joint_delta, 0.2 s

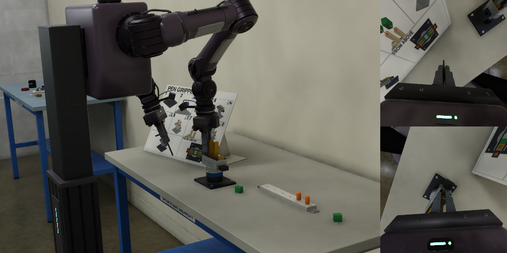R joints 100 1 -127 101 -53 3 -119, 373 17 113, 0 -1 -100, 80 60 0, 9. L joints 79 84 -120 133 -36 -25 -100, 320 235 110, 25 -23 -94, -65 -76 1, 5. Torso joints 829. Base. Camera -551 -1636 621, 45 86 -22, 88 -47 -5

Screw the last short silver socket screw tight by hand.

R493508508501494492563491 L500500500500500500500496 B500500500
